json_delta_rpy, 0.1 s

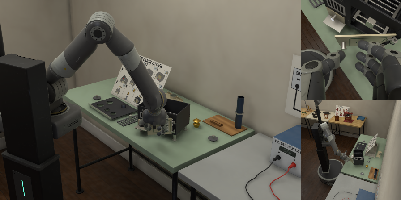R 402 -325 111, 50 30 -81, 52 -86 0, 25, tips 0 -26 176, 30 24 178, 0 23 178, -30 23 178. Base. Camera -1129 -1229 1057, 78 47 -41, 52 -86 0

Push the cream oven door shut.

{"arm": {"position": {"x": 4.2, "y": 4.7, "z": 0.3}, "rotation": {"roll": 0.0, "pitch": 0.0, "yaw": -2.6}}}
